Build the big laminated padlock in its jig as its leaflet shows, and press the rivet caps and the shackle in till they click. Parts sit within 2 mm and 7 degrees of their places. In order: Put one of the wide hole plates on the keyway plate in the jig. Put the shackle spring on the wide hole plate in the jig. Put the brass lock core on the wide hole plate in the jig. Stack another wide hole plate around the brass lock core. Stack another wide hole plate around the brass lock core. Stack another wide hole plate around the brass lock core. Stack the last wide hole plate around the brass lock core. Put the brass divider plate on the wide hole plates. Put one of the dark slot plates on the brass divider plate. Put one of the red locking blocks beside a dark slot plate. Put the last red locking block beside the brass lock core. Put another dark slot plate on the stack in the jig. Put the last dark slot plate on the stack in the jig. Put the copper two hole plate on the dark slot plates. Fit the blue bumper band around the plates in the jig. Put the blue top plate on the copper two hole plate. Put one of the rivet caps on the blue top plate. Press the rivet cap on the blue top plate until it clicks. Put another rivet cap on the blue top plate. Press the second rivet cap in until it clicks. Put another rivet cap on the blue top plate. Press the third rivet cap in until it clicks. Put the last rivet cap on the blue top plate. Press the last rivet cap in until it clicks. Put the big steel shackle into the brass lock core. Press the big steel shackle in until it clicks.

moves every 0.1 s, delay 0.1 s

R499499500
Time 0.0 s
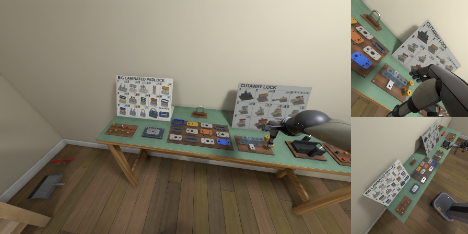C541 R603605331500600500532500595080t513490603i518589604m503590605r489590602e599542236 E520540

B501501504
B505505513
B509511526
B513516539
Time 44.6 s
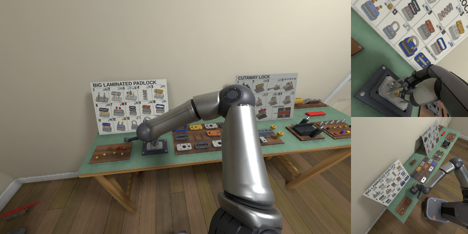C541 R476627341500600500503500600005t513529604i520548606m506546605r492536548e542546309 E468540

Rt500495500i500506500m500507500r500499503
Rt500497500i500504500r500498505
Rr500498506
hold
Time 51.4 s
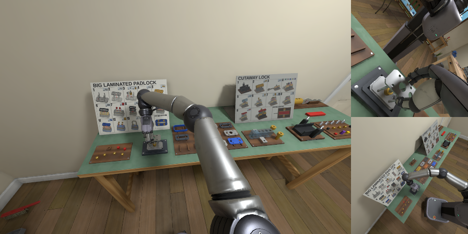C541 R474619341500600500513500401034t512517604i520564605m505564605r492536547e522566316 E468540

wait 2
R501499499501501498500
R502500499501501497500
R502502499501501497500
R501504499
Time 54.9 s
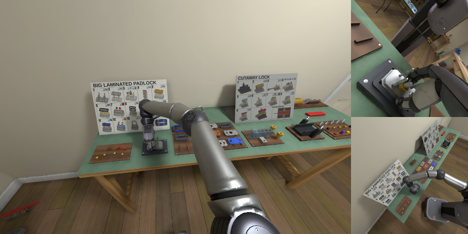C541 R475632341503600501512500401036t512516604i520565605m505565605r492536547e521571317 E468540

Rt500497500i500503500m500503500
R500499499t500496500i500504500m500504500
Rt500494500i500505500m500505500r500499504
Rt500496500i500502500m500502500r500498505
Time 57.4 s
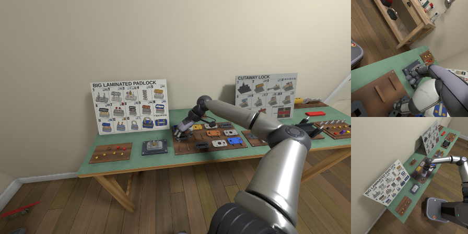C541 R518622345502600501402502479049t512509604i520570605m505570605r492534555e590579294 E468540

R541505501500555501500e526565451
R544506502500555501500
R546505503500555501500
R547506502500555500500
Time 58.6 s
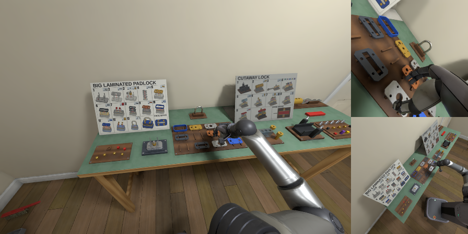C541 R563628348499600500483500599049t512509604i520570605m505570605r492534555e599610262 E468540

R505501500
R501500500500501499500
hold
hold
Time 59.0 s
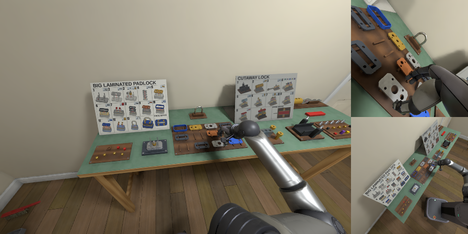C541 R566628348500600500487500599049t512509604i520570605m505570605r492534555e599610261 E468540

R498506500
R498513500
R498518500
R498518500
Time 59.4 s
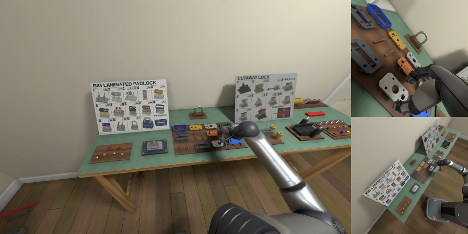C541 R566631348500600500487500599049t512509604i520570605m505570605r492534555e599611260 E468540

hold
R499507499t500504500i500496500m500496500
Rt500505500i500495500m500495500
Ri500495500m500495500
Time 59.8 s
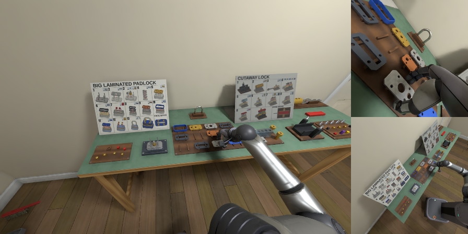C541 R565635348500600500487500599046t512510604i520569605m505569605r492534555e599611259 E468540

Rt500502500i500499500m500499500
Rt501509499i500496500m500496499r500500499
Rt500503500i500498500m500498500r500500501
Rt501511499i500494500m500494499r500500499
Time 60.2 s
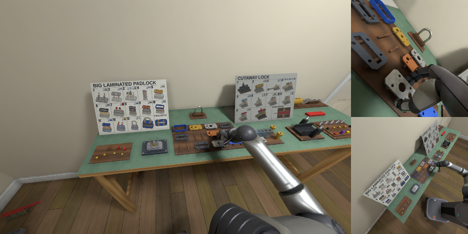C541 R565635348500600500487500599037t513515604i520565605m505565605r492534555e599611259 E468540

Rt501515497i499492499m500492498r500500497
R498497500t501517496i499491498m500491497r500500497
R497487500t501520495i499490498m499490497
R493476500500498500500i499490498r500500498e500497509
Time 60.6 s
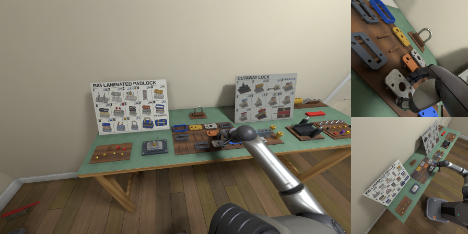C541 R565634348500600500487500599035t513516604i520563605m505564605r492534552e599611259 E468540

R477472499500486500500t502522494i499488498m499488497r500500498e500494516
R460475498500472500500m500488497r500500498
R448481497500460500500r500500498
R444486497500453500500
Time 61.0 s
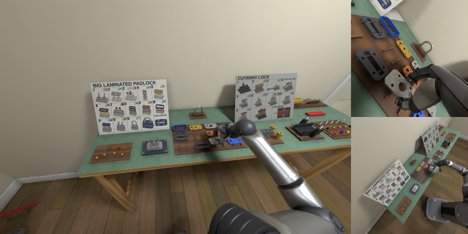C541 R556626347500600500465500594034t513516604i520563605m505563605r492534550e599608265 E468540

R446489497500450500500r500501498
R448490497500448501500e496480534
R451491497500448501500e494477536
R453492497500448501500
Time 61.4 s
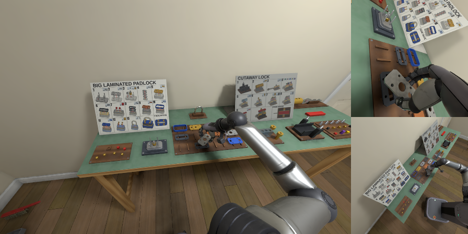C541 R538623346501600500416501555034t513516604i520563605m505563605r492535548e598602275 E468540

R455492497500448501500r500501499
R456492497500448501500
R457492498501448501500
R457492498501449501500
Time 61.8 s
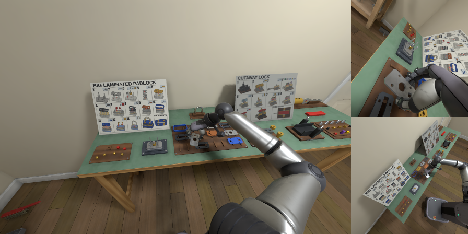C541 R525621345501600500400501508034t513516604i520563605m505563605r492536547e594588289 E468540

R458493498501449501500
R457493497500449500500
R456493497500449500500
R454492497500448501500
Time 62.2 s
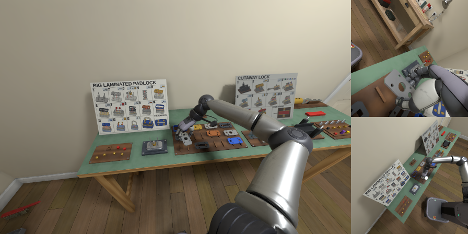C541 R513619344501600500411501454034t513516604i520563605m505563605r492536547e580568302 E468540

R453492497500448501500
R452493496500448501500
R450495495500448501500
R447497495500448501500e420500523
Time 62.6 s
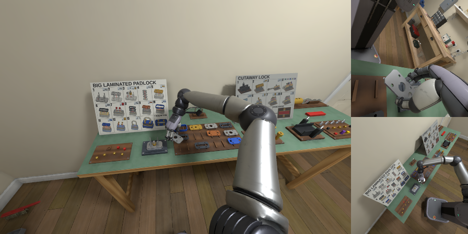C541 R498617343501600500450501413034t513516604i520563605m505563605r492536547e557561313 E468540

R444500495500449501500
R443503495500452500500
R448504495500463500500
R457504495500474500500
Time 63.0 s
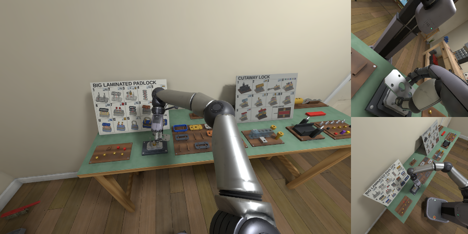C541 R480618342500600500504500400034t513516604i520563605m505563605r492536547e532563316 E468540

R472502496
hold
hold
R499499498500499500500
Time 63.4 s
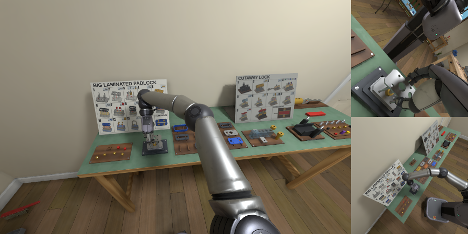C541 R475619341500600500512500401034t513516604i520563605m505563605r492536547e523565316 E468540

hold
hold
R499499499
R499500499501500497500
R498500499501500495500
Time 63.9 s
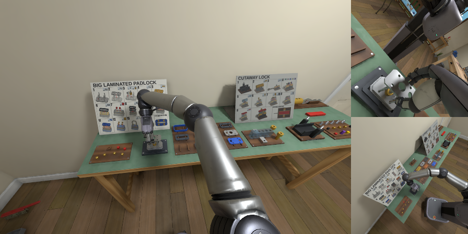C541 R474619341501600500513500401034t513516604i520563605m505563605r492536547e522565316 E468540

R498502499501500495500
R499504499
R500506499500500498500
R500506498
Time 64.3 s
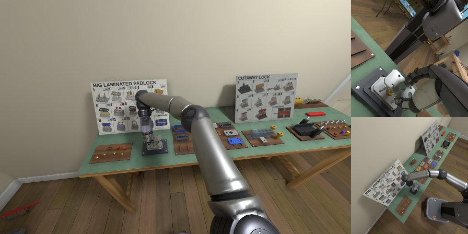C541 R474620341505600501513500401034t513516604i520563605m505563605r492536547e520566315 E468540

R500506498
R500506498
R500506499
R500506499t501522494
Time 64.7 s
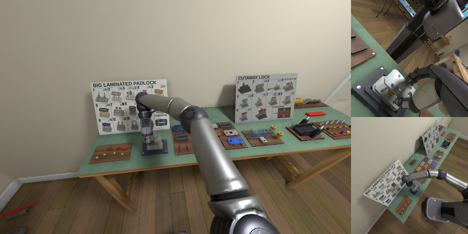C541 R474622341506600500513500401034t513516604i520563605m505563605r492536547e519567315 E468540

R500506499
R499506498
R499506498
R500506498
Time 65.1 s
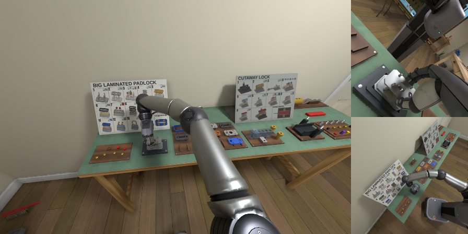C541 R474625341506600500513500401034t512516604i520563605m505563605r492536547e519568316 E468540

R500506499
R500506499
R500506499
R499506499
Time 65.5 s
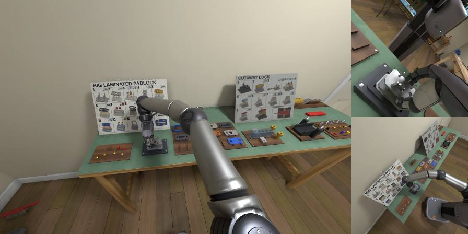C541 R474627341505600500513500401034t512516604i520563605m505563605r492536547e519569316 E468540

R500506498
R500506498
R500506499
R500506499
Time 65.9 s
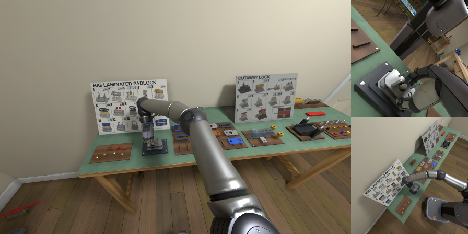C541 R475629341505600500513500401034t512516604i520563605m505563605r492536547e519570316 E468540

R499506499
R499506499
hold
hold
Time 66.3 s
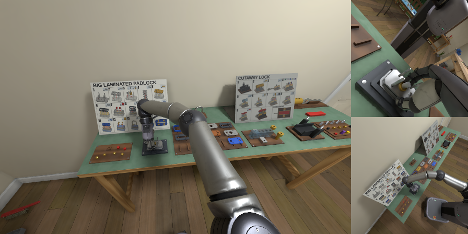C541 R474631341505600500513500401034t512516604i520563605m505563605r492536547e518571316 E468540

R500500498
hold
hold
R500500499
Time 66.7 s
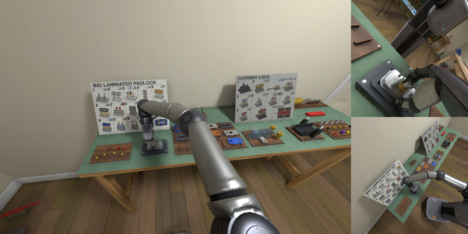C541 R474631341505600500513500401034t512516604i520563605m505563605r492536547e519571316 E468540

Rt501517496i499491498m500492498
Rt500506499i500497499m500497499
Rt500499500i500501500m500501500
Rt500498500i500502500m500502500
Rt500497500i500503500m500503500
Rt500496500i500504500m500504500
Rt500495500i500505500m500505500r500499504
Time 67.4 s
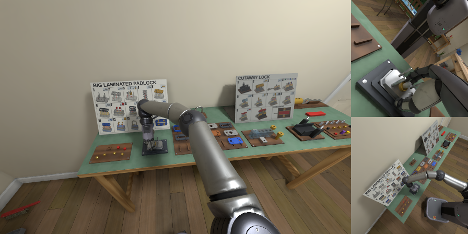C541 R475632341505600500513500401040t512513604i520566605m505566605r492536547e519571316 E468540

Ri500503500m500503500r500498505
Rt501498500r500498505
Rr500499505
hold
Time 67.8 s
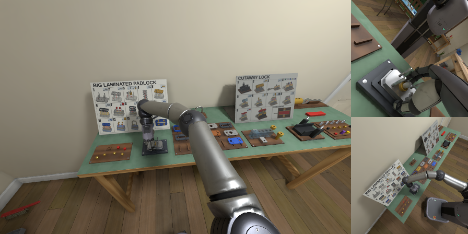C541 R474632341505600500513500401048t513509604i520569605m505569605r492533553e519571316 E468540

hold
R500497498
R500487498
R501475499i500501500m500501500
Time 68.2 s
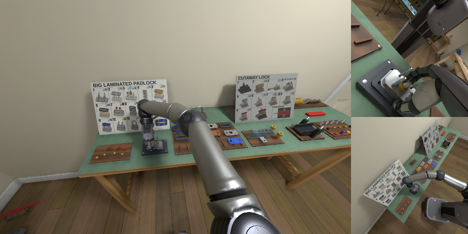C541 R475631341506600500513500401048t513509604i520569605m505569605r492534555e519571316 E468540

R509464503500504500500
R519460507501510500500
R534469514501522501500
R545483519502534501500
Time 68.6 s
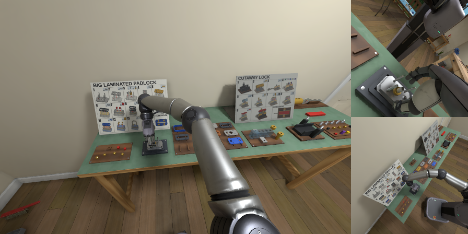C541 R478621343505600501507500400049t513509604i520570605m505570605r492534555e525565316 E468540

R551495521502544501500e567495501
R551501521502548501500e569499497
R548503519501550501500e568501492
R544503518501550501500e564503488
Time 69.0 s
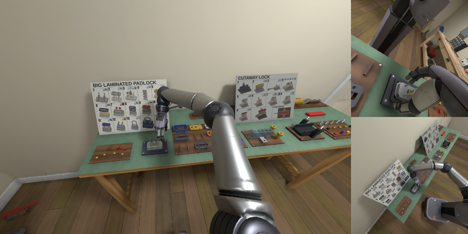C541 R493619350505600501462502407049t513509604i520570605m505570605r492534555e546563316 E468540

R542504517502550501500
R541505517502550501500
R540505516502550501500
R539504516501550502500
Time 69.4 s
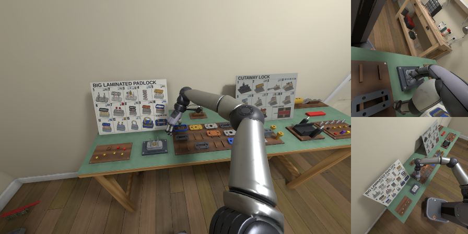C541 R507621356504600501419504441049t513509604i520570605m505570605r492534555e565564311 E468540

R538504515501550502500
R538504516501550501500
R538505516501550501500
R538505516501550501500
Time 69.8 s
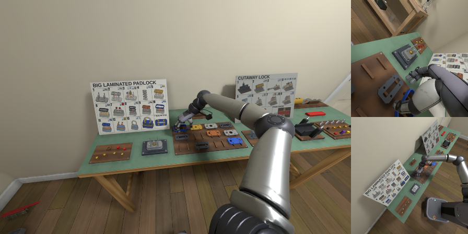C541 R519622362503600500400503492049t513509604i520570605m505570605r492534555e580568303 E468540

R538505516501551501500
R538505516501551501500
R539505517501550502500
R540505518501550501500
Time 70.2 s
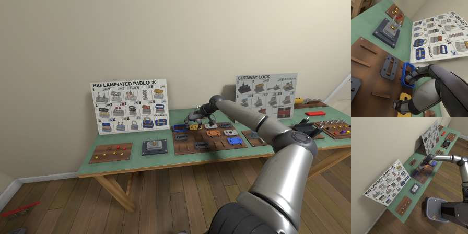C541 R533624368502600500414502552049t513509604i520570605m505570605r492534555e590580294 E468540

R543506519501551501500
R546506521501551501500
R550506522501550501500
R551506522500546500500
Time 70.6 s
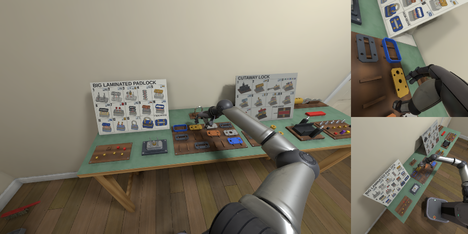C541 R547627375500600500454500589049t513509604i520570605m505570605r492534555e593590289 E468540

R546505520500536500500
R538504516500525499500
R525502510500514499500
hold
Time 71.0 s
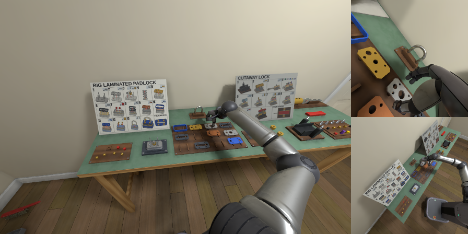C541 R559628380499600500484500599049t513509604i520570605m505570605r492534555e593590289 E468540

R505500502
hold
hold
hold
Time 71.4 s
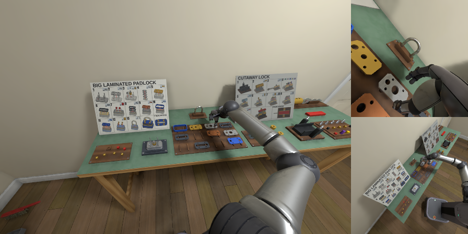C541 R561628381500600500487500599049t513509604i520570605m505570605r492534555e593590289 E468540

R499506499
R499512499
R499517499
R499517499
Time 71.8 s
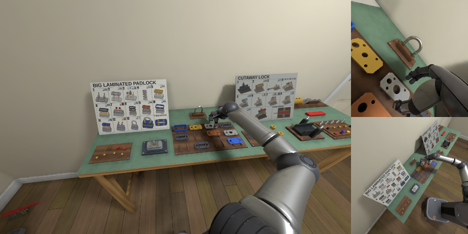C541 R561631381500600500487500599049t513509604i520570605m505570605r492534555e593590289 E468540

R499512499
hold
R499502499501499500500
hold
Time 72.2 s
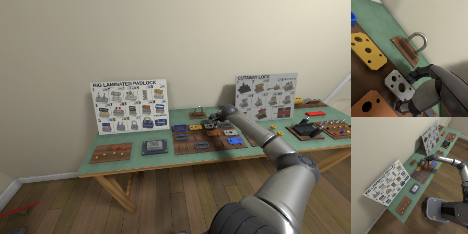C541 R561635381500600500487500599049t513509604i520570605m505570605r492534555e594590289 E468540

hold
R500499500500500500500t500505500i500496500m500496500
Ri500495500m500495500
Rt500505500i500495500
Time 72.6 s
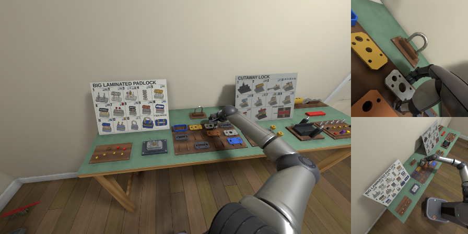C541 R561635381500600500487500599043t513512604i520567605m505568605r492534555e594590289 E468540

R499499499t500502500i500499500m500499500
Rt500509499i500496500m500497500r500500499
Rt501517497i499492499m500493498r500500498
Rt502523494i499489498m500489497
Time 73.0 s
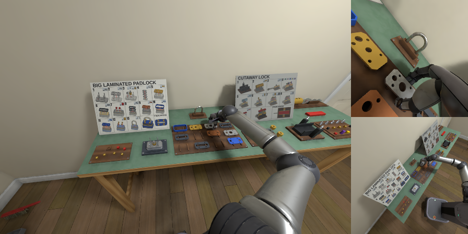C541 R561635381500600500487500599035t513516604i520565605m506565605r492534554e594590289 E468540

Rt501518496m500491498r500500497
R499497499t501519496i499489498m499490498
R498488499t501520495i499488498m499489497r500500498
R494477497t502522494r500500498
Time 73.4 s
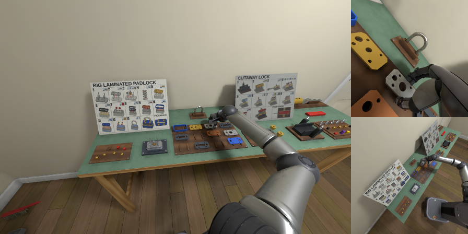C541 R561634381500600500487500599035t513517604i520564605m505564605r492534552e594590289 E468540

R480473491r500500498
R464474483r500500498
R449479476r500500498
R441483473
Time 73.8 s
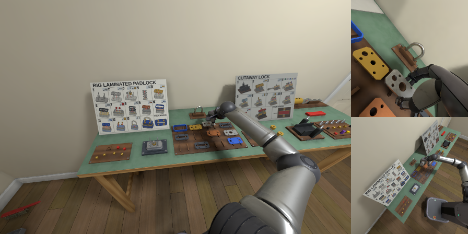C541 R550626376500600500487500599034t513517604i520564605m505564605r492534549e593589289 E468540

R438487471
R437489470r500501499
R437489470
R437489470
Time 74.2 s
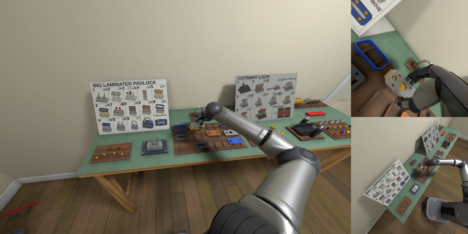C541 R533622368500600501487500599034t513517604i520564605m505564605r492534548e591582293 E468540

R436489470
R437489470499500500500r500501499
R437489470
R436489470
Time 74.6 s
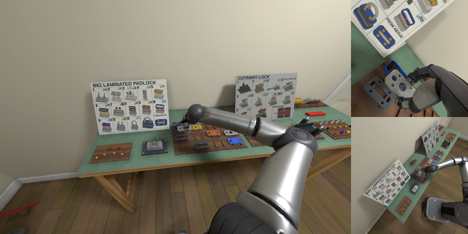C541 R511619357500600500487500599034t513517604i520564605m505564605r492535547e583568300 E468540

R436492469
R436495469e451465521
R438499470
R441502472
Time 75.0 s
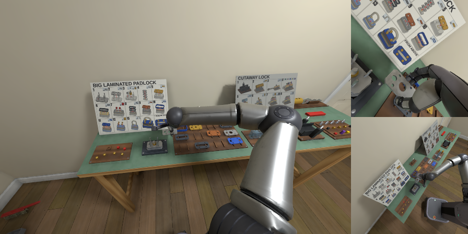C541 R494617349501600500487500599034t513517604i520564605m505564605r492536547e568555306 E468540

R449504476
R460504480
R474502487
hold
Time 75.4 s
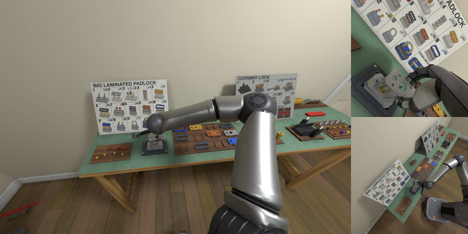C541 R480619342500600500487500599034t513517604i520564605m505564605r492536547e555550309 E468540

hold
hold
hold
hold
R500500498500500502500
